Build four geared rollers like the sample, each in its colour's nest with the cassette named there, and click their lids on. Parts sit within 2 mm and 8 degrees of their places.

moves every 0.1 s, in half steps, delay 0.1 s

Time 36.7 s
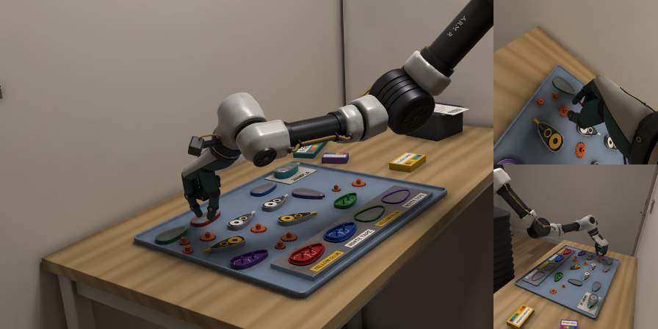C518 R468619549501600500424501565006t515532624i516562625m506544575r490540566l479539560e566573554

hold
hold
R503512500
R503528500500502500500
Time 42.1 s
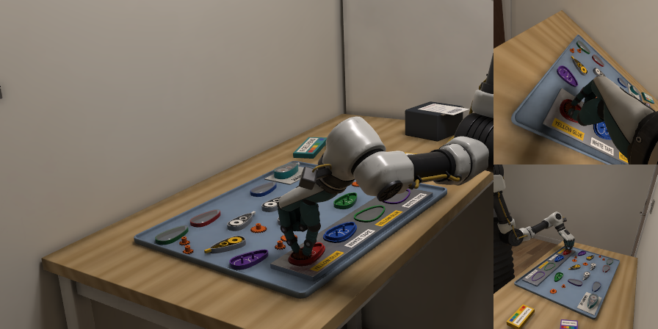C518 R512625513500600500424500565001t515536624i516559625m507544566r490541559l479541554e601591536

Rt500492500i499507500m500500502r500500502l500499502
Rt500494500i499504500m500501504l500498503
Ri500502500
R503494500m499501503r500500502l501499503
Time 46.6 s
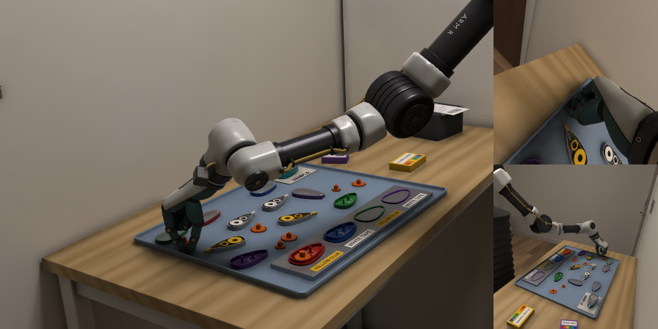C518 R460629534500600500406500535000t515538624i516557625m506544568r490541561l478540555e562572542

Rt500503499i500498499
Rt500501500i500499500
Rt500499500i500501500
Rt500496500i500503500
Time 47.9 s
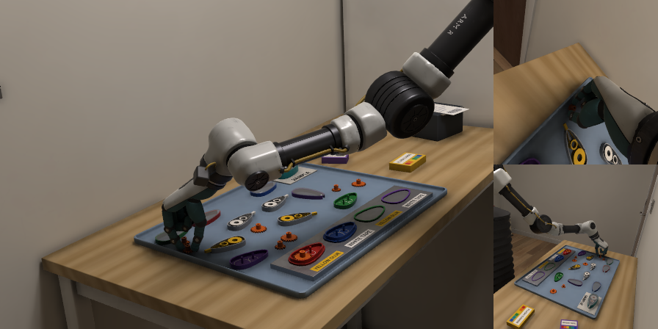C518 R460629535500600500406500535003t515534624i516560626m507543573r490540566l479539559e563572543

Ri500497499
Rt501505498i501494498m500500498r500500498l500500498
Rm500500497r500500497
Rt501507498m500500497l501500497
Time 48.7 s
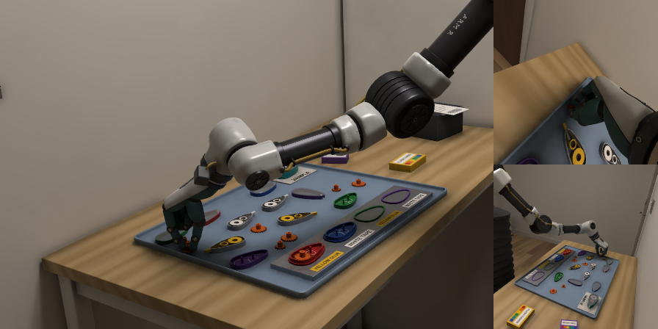C518 R460629535500600500406500535000t515537624i516557626m507544569r490540561l479539555e563572543

Rm500500498r500501498l500501499
R503488500
R503474500
R511458497500502500500
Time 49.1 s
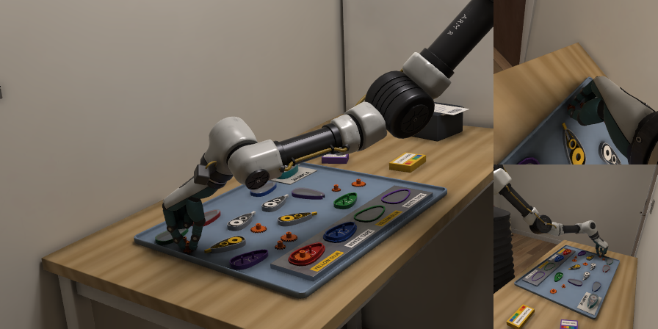C518 R460627535500600500406500535000t515537624i516557626m507544567r490541559l479540554e563572544

R527450493500506500500
R548452488500512500500
R569464481500520500500
R587476474500526500500
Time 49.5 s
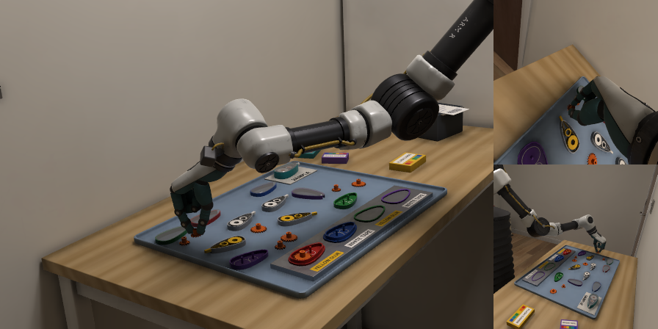C518 R469619533499600500410500543000t515537624i516557626m507544567r490541559l479540554e568576549

R597486469501528499500
R600492469501528499500
R600496469501528499500
R600500469499530499500
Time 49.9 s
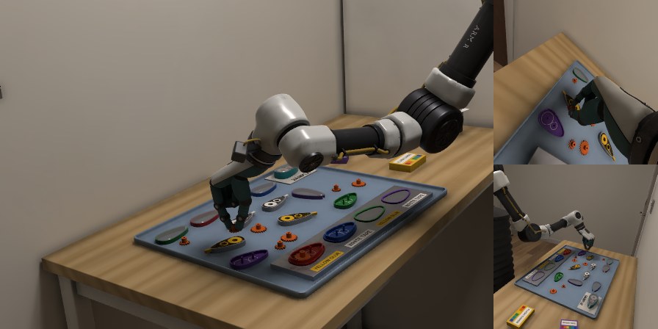C518 R488617527499600500420499560000t515537624i516557626m507544567r490541559l479540554e580584547

R602502468499530499500
R600502469501528499500
R596502471501526499500
R580506475501524499500
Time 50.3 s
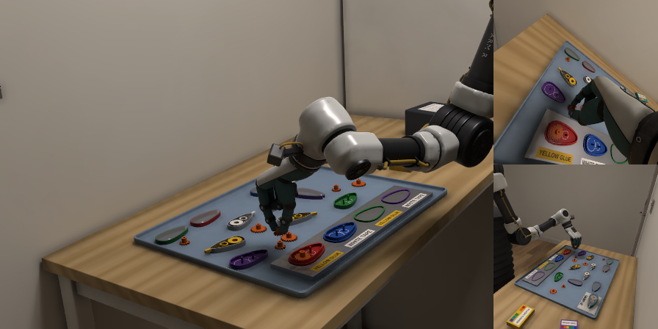C518 R508618521499600500433499574000t515537624i516557626m507544567r490541559l479540554e594589540

R561512481499518499500
R538514487499510499500
R517512494
R504506499
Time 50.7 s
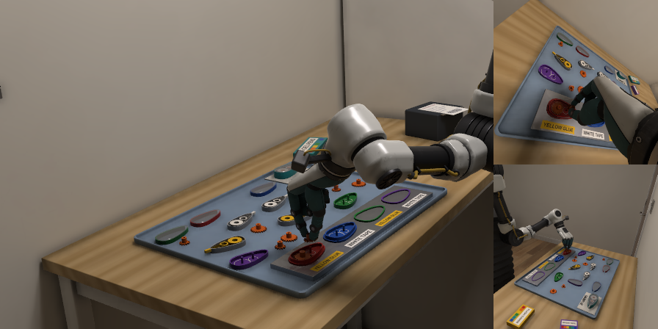C518 R517621518500600500440500580000t515537624i516557626m507544567r490541559l479540554e600591536

hold
hold
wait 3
R500498497
hold
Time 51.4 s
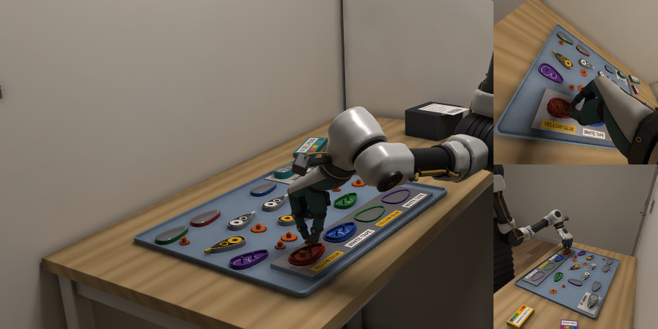C518 R516621518500600500440500580000t515537624i516557626m507544567r490541559l479540554e600591536

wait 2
R501498499
R500500500500496500500t502505498m500500499r499501499l500501499
R500502500
R500504500
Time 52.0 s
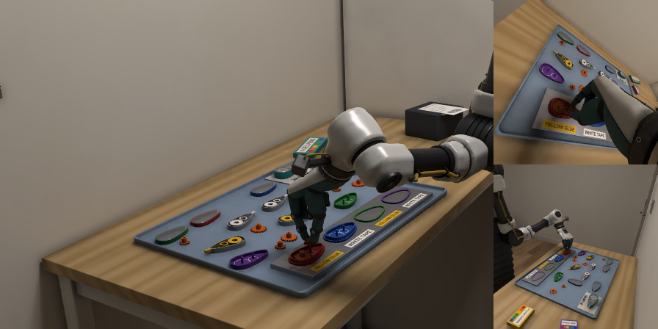C518 R516622518500600500439500579000t515537624i516557626m507544567r490541559l479541553e600591537

R501506499501498501500
R501508499
R503508500
R501506499
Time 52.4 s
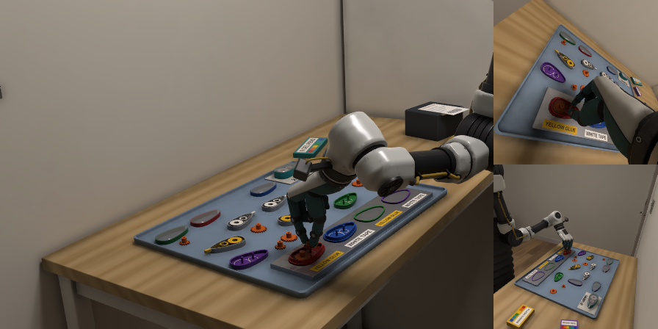C518 R516624518500600500438500578000t516537624i516557626m507544566r490541559l478541553e601591537

R501504499
hold
hold
R501498499
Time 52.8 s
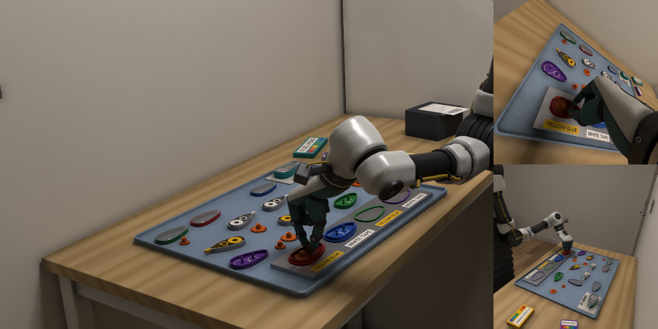C518 R516625518500600500438500578000t516537624i516557626m507544566r490541559l478541553e601591537

hold
Rt501504499i500496498
R501498499t500501500i500499500
Rt500499500i500501500
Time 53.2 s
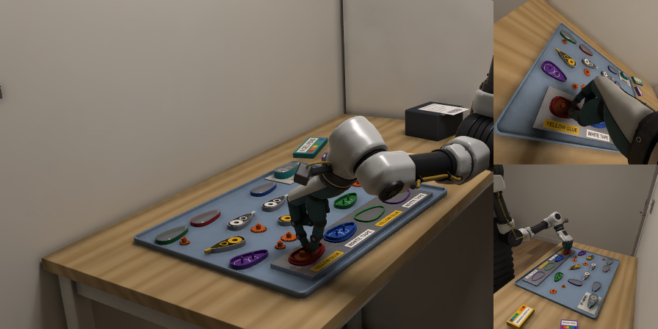C518 R516625518500600500438500578000t516536624i516557625m507544566r490541559l478541553e601591537

Rt500497500i500503500
Rt500495500i499505500
Rt500492500i499508500m500500502r500499503l500500502
Rt500495500i499506500r500498503l500500503
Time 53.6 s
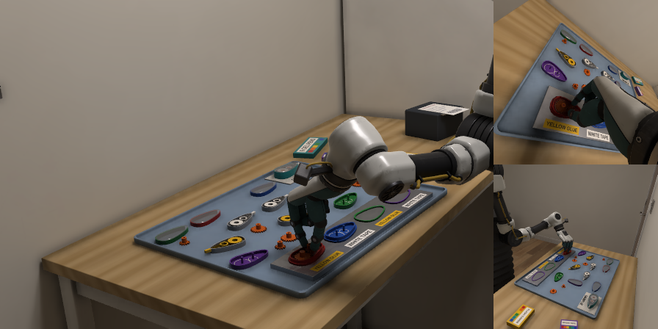C518 R516625518500600500438500578005t515533624i516561626m507544566r490541559l478541553e601591537

Ri500503500r501498504l501498505
R501494499m500500502r500499503l501498503
R501480499r500500502l501499503
R500466500t500494500i500505499m500500502r500500502l500500502
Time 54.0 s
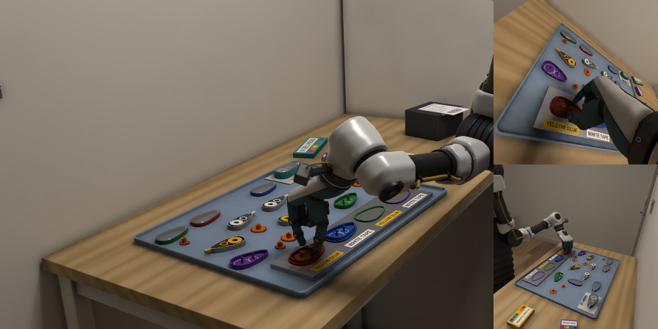C518 R516624518500600500438500578011t515529624i515566626m507544569r490539563l479539558e601591537

R486464509500502500500t500490500i500509499m499500502
R468472519500504500500i500509500m499500502r500501502
R442480530500506500500m500500502
R424488540500506500500m500500502
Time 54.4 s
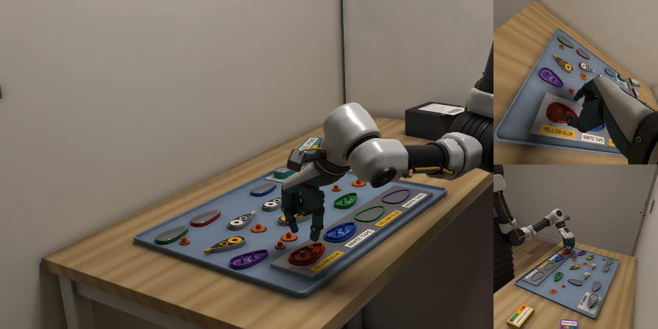C518 R512619521500600500439500579025t515520624i515574625m506544571r490540565l479539559e594589539

R411492547500506500500m500499503
R407494552500508500500
R409498550500508500500
R416500546501508501500
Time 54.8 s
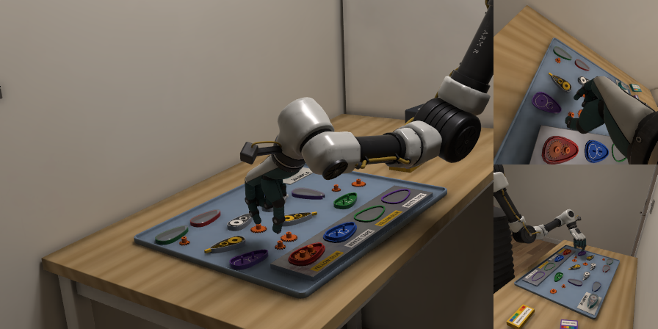C518 R493618531500600500443500582026t515519624i516575626m506543574r490540566l479539560e578582544

R435504534
R456504524500504503500
R479502513
hold
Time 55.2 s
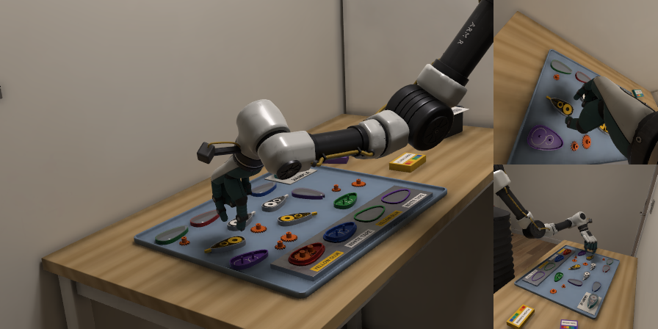C518 R480619538500600500446500584026t515519624i516575626m506543574r490540566l479539560e570578544

R503496500500500500500
hold
hold
R501514499
R501530499
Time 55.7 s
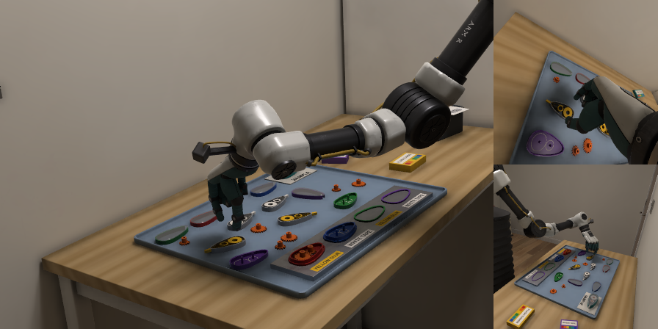C518 R480620538500600500447500585026t515518624i516575626m506543574r490540566l479539560e570578544

R504538499
R503536500
R503528500
R501518499t500505500i500495500
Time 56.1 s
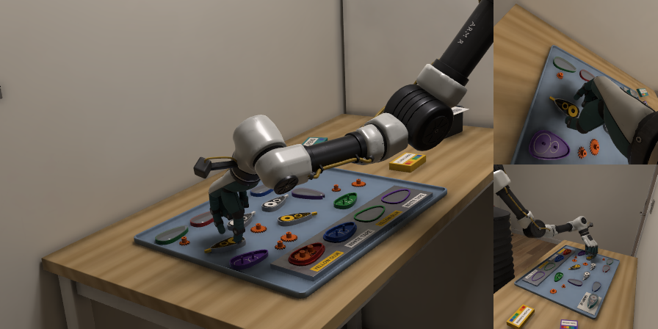C518 R480628538500600500447500585026t515518624i516575626m506543574r490540566l479539560e571578542

hold
R503500500i500495500
R503498500t500503500i500494500
R503498500500498500500t500503500
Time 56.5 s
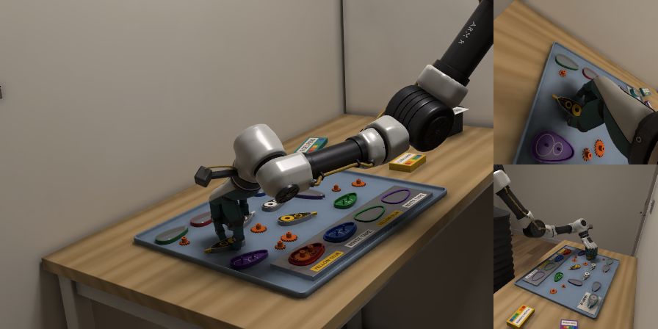C518 R480630538500600500447500585019t515523624i516571626m506543574r490540566l479539560e571579541

Rt500503500i500494499
R504498499500500500500t500501500i500496499
Rt500505499i500492498m500500498r500500498l500500498
Rt500506499m500500497r500500497
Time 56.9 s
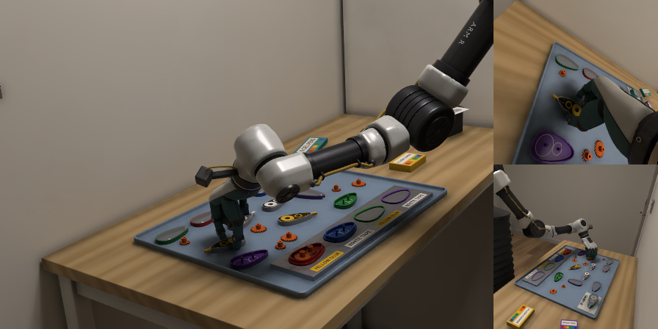C518 R480630538500600500446500584017t515524624i515569626m506543574r490540566l479539559e571579542

R503490500t500507498i501492498m500500497l501500497
R503476500t500507499m500500497r500500497
R503458500500492500500m500500497r500500497l501501498
R507448496500480500500m500500497l500500498
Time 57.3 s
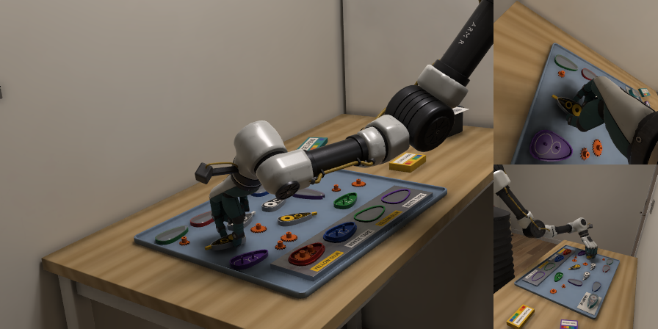C518 R480626537500600500445500583017t515524624i515568625m506543570r490540562l479540556e571579543

R515450493500462500500m500500497r500500497l500500498
R523462488500444500500
R528474486500428500500m500500497r500501498l500501498
R530484481500420500500
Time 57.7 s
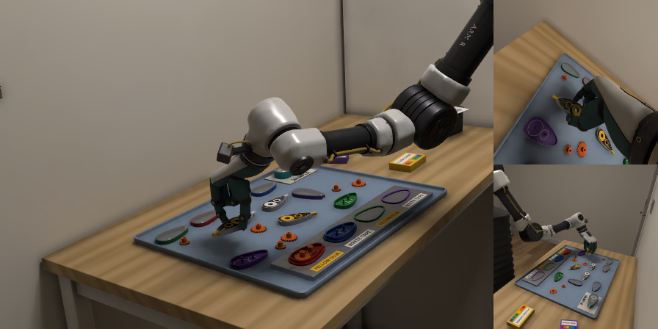C518 R484619535500600500419500558017t515524624i515568625m506543567r490540559l479540554e577581555

R530492481500418500500
R530496481499416501500m500501499r499501499l500501499
R531496480497416500500
R531494480499416499500
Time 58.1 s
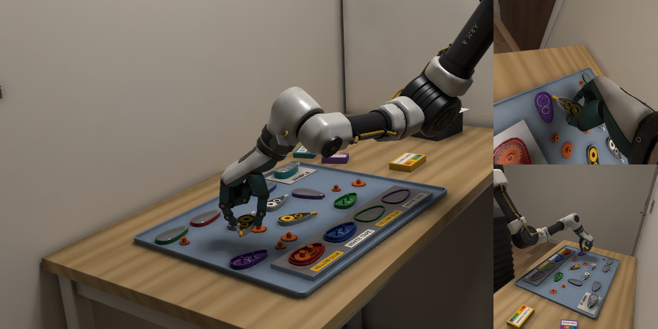C518 R490618532500600501400500503017t515524624i515568625m506544565r490541558l478541552e583578573

R528494480499418499500
R528496480499416499500
R528498480497416500500
R528496480497416500500
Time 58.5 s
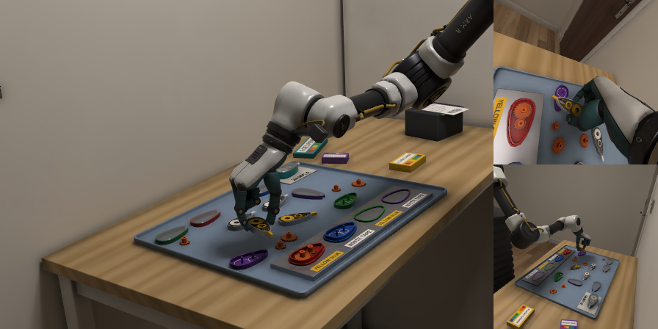C518 R496618528500600501415500447017t515524624i515568625m506544565r490541558l478542552e581568587

R530496481499416499500
R530496481500416500500
R527498481499418499500
R527498481499418499500
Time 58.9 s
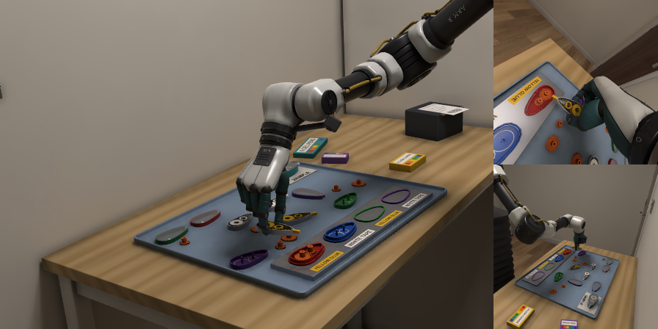C518 R502618524500600501459501409017t515524624i515568625m506544565r490541558l478542552e576560591

R528498480499416499500
R530498479499416499500
R530498479499416499500
R528498480500414500500
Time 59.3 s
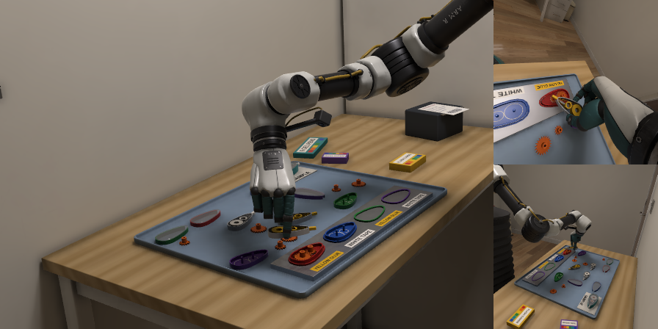C518 R507618520500600500517500401017t515524624i515568625m506544565r490541558l478542552e570564581

R528500480500418500500
R527500481500422500500
R524504484501434499500
R520510489501450499500
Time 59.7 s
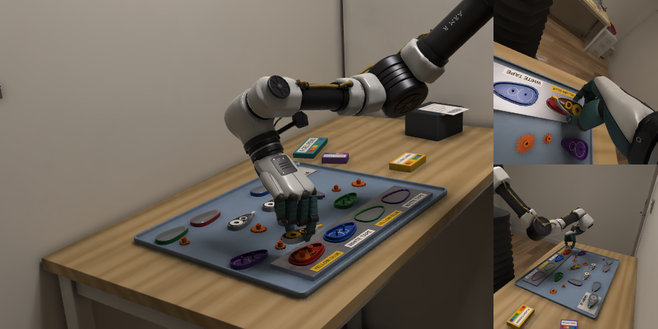C518 R512619516500600499566500425017t515524624i515568625m506544565r490541558l478542552e566570564

R513512493501470499500t501508498i500494499r500501499
R507510499
R503506500501496501500
hold
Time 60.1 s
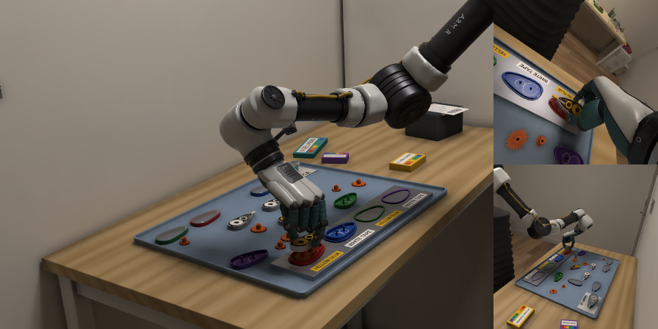C518 R514622515500600500575500434017t515525624i515569625m506544565r490542557l478542552e566572559

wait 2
R503498500
hold
R503500503
R503502503500498500500
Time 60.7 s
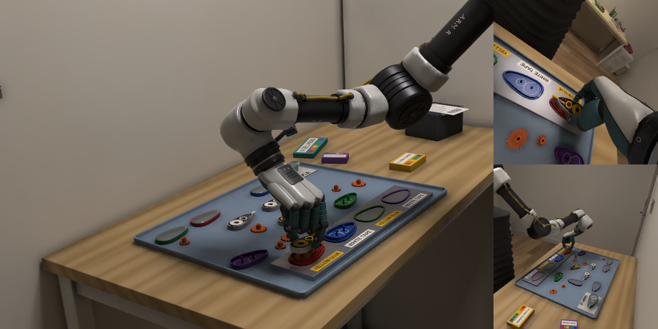C518 R514622515500600500576500435017t515525624i515569625m506544565r490542557l478542552e566572559

R503506500
R503506497
R501504499
R503504500
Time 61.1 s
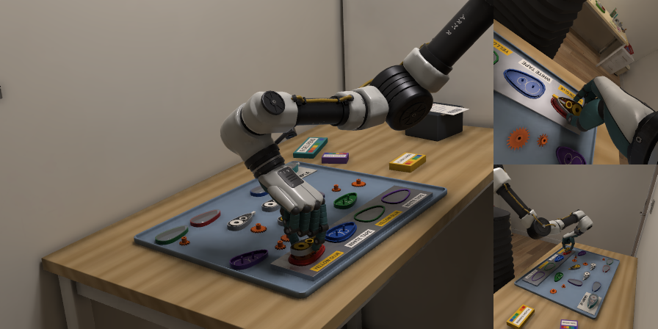C518 R514624516500600500576500435017t515525624i515569625m506544565r490542557l478542552e566572558

R503504500
hold
hold
hold
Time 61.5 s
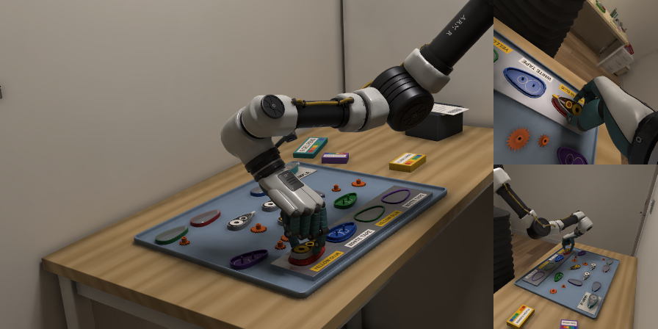C518 R514625516500600500576500435017t515525624i515569625m506544565r490542557l478542552e566573557

Rt500503499i501496499
Rt500501500i500499500
Rt500498500i500502500
Rt500496500i500505500
Rt500492500i500508500m500500502r500500502l500500502
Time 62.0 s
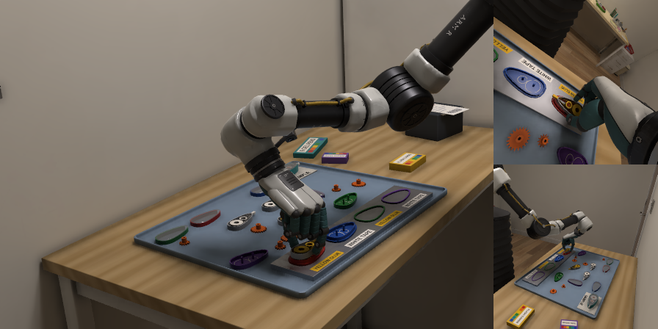C518 R514625516500600500576500435020t515523624i515571625m506544565r490542557l478542552e566573557

Rm500499506l501498503
Rt500496500m500499507r500498506l500499502
Ri500501500m500500506l501498503
R503488500m500500504r500500504l501498503
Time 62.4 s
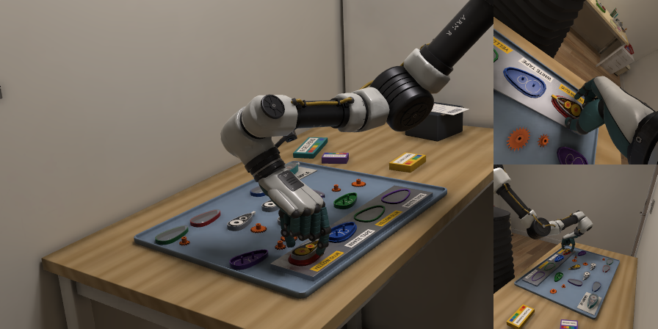C518 R514625516500600500576500435029t515516624i515578626m506543571r490540562l478540555e566573557

R503472500r500500502
R499464504500508500500r500500502l500500502
R493468510500518500500m500500501r500500502
R483478520500534500500r500500502l500500501
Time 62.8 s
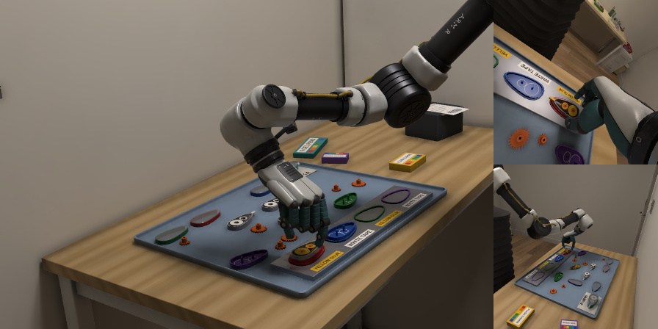C518 R513620517500600500572500431029t515516624i515578626m506543574r490541565l478539558e566571562

R473488530500552500500l500500501
R466492540500566500500
R464492546499574501500
R462492544499576501500
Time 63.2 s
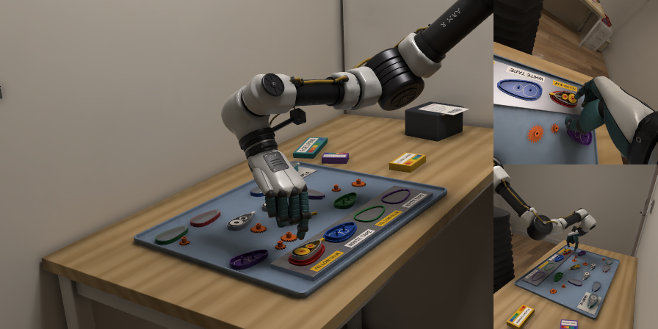C518 R506618524500600500537500407029t515516624i515578626m506543574r490541566l478539559e567564577

R461494546499576501500
R459496544500576500500
R461496546500576500500
R461496543500576500500
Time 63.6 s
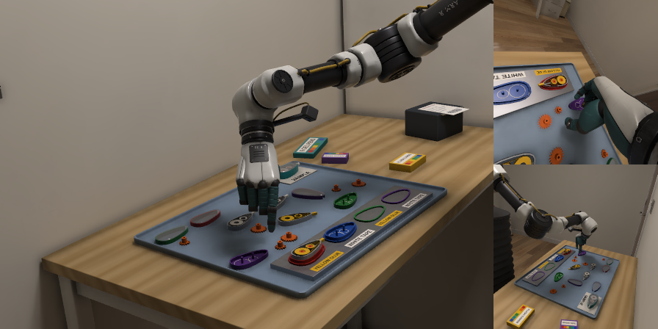C518 R498618534501600500484500401029t515516624i515578626m506543574r490541566l478539559e570554592

R461496543500576503500
R459496544500578503500
R461496546501578501500
R462498544500578500500
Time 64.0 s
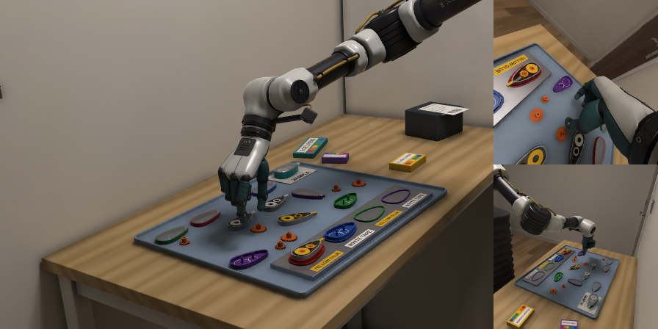C518 R490617543500600500435500424029t515516624i515578626m506543574r490541566l478539559e573547599

R459498544500578500500
R459500544501578501500
R459500544501578501500
R461500546501578501500
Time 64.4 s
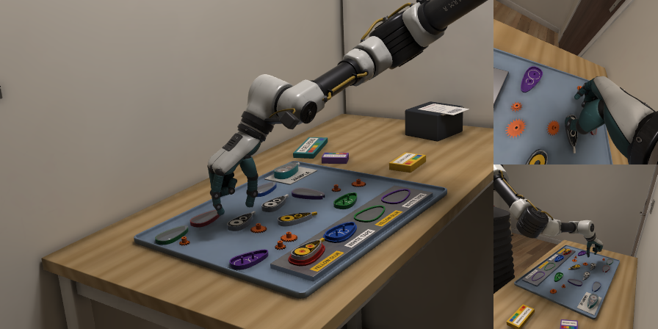C518 R481618553500600500405500468029t515516624i515578626m506543574r490541566l478539559e575553597

R459500547501580501500
R461500546503580500500
R461500546501578499500
R461500543501576499500
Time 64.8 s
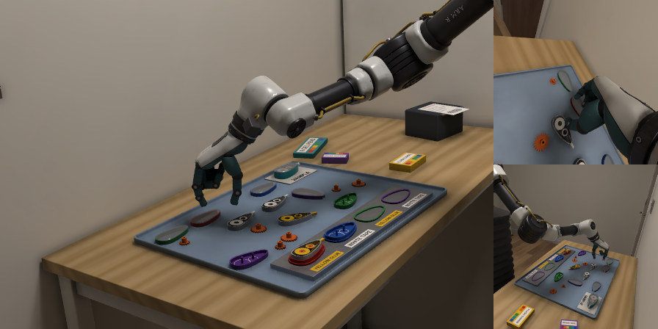C518 R473618562500600499402500522029t515516624i515578626m506543574r490541566l478539559e574563586

R464502540501574499500
R471504533503564500500
R479506524503548500500
R490504513501530499500
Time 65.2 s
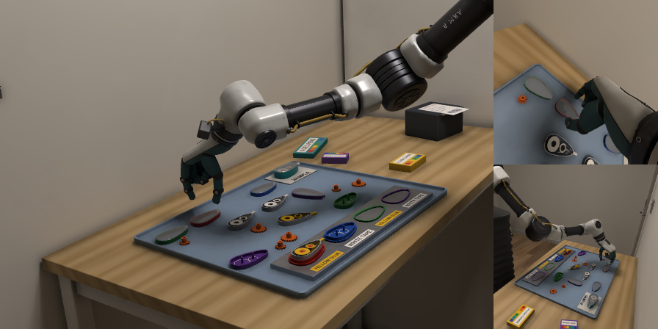C518 R466619570500600500421500561029t515516624i515578626m506543574r490541566l478539559e566567571

R499500504
hold
hold
hold
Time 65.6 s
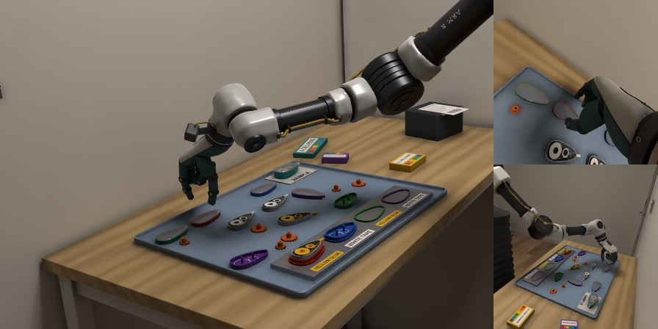C518 R465619571500600500425500566029t515516624i515578626m506543574r490541566l478539559e565567568

hold
R504514499
R504530499500498500500
R504540499
R501536499
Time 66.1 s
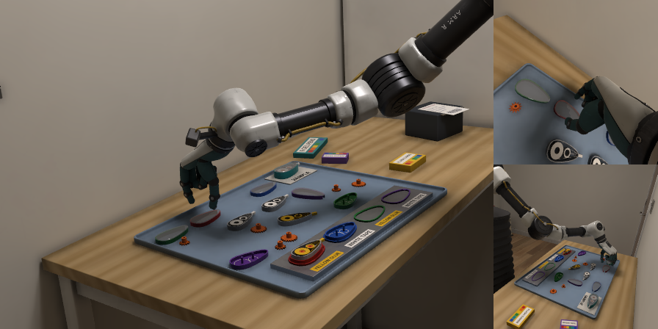C518 R466624571501600500424501565029t515516624i515578626m506543574r490541566l478539559e565569566

R501528499
R501518499t500505500i500494500
hold
R503500500i500494500
